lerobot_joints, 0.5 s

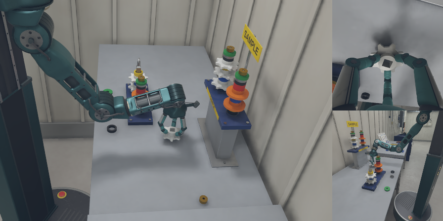R joints -30 27 81 37 -91 117, 456 293 53, 0 0 -100, 16 -99 0, 38, tips 0 -28 152, 24 14 152, -23 14 152. Torso joints 691. Base. Camera 728 -744 995, -22 75 -62, 93 35 9
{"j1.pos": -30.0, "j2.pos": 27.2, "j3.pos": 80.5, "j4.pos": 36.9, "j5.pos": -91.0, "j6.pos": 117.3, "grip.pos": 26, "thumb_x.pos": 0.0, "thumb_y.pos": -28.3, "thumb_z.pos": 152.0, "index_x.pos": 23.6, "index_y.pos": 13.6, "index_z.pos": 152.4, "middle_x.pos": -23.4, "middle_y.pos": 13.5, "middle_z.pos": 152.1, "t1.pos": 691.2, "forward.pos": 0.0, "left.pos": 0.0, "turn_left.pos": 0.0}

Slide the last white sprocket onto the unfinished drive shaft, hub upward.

{"j1.pos": -41.3, "j2.pos": 31.6, "j3.pos": 91.5, "j4.pos": 33.9, "j5.pos": -98.9, "j6.pos": 133.0, "grip.pos": 16, "thumb_x.pos": 0.0, "thumb_y.pos": -19.3, "thumb_z.pos": 148.9, "index_x.pos": 10.6, "index_y.pos": 5.6, "index_z.pos": 147.4, "middle_x.pos": -11.4, "middle_y.pos": 6.5, "middle_z.pos": 147.2, "t1.pos": 691.2, "forward.pos": 0.0, "left.pos": 0.0, "turn_left.pos": 0.0}
